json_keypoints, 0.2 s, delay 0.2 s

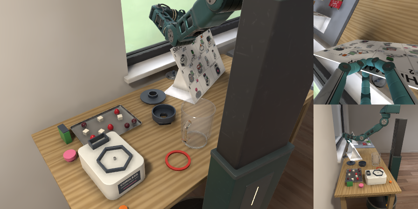R 579 -253 257, -19 -59 -79, -15 81 -57, 3, tips 0 -5 153, 8 5 153, -12 7 152. Base. Camera -451 487 742, 72 -36 -59, -46 -89 -2
{"arm": {"points": [602.1, -182.6, 351.8, 581.2, -262.1, 263.6, 577.7, -243.8, 250.8], "thumb": [0.0, -5.0, 152.7], "index": [8.2, 4.7, 152.8], "middle": [-12.5, 7.2, 152.0]}, "base": [0.0, 0.0, 0.000]}

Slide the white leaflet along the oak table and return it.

{"arm": {"points": [593.7, -183.9, 353.8, 572.8, -263.4, 265.6, 569.3, -245.1, 252.8], "thumb": [0.0, 11.7, 142.7], "index": [-11.8, -6.9, 138.9], "middle": [6.3, -3.8, 140.2]}, "base": [0.1, 0.0, 0.000]}
